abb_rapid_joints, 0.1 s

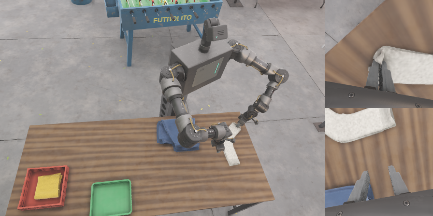R joints 86 21 -108 104 -60 -12 106, 490 -96 962, 9 19 -98, 90 -43 0, 40. L joints 73 40 -122 100 -43 -11 -22, 404 265 816, -7 -17 -98, 23 -96 15, 4. Torso joints 867. Base. Camera 717 -806 2239, -44 36 -82, 55 83 8
T_ROB_R: MoveAbsJ [85.9,21.3,-108.2,104.5,-59.7,-12.1,105.8], vmax, fine, tool0;
T_ROB_R: g_MoveTo 39.6;
T_ROB_L: MoveAbsJ [72.9,39.7,-122.1,100.3,-42.8,-11.3,-21.7], vmax, fine, tool0;
T_ROB_L: g_MoveTo 3.8;
Set_torso [867.4];
Set_base [0.0,0.0,0.0];

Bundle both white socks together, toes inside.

T_ROB_R: MoveAbsJ [85.9,21.2,-108.2,104.4,-59.7,-12.0,105.7], vmax, fine, tool0;
T_ROB_L: MoveAbsJ [72.7,39.5,-122.2,99.9,-42.8,-11.1,-21.8], vmax, fine, tool0;
T_ROB_L: g_MoveTo 1.0;
